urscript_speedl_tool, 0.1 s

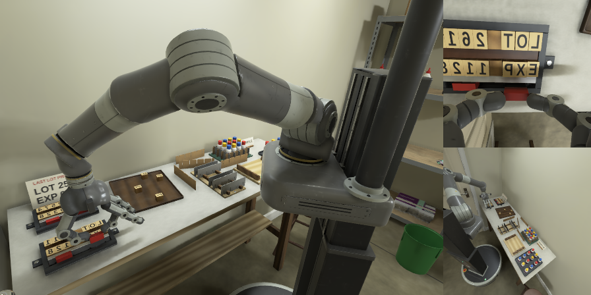R -327 517 537, 4 100 4, 77 -6 64, 28, tips 0 -28 158, 30 114 165, 0 23 160, -30 117 164. Base. Camera 571, 2 39 92, 100 -6 0

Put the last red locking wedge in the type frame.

speedl(in_tool([0.003, 0.017, 0.033, -0.01, 0.00, -0.04]), a=5)
rq_move(214)
set_thumb([0.000, 0.000, 0.000])
set_index([0.000, 0.000, 0.000])
set_middle([0.000, 0.000, 0.000])
set_ring([0.000, 0.000, 0.000])
set_base([0.000, 0.000, 0.00])
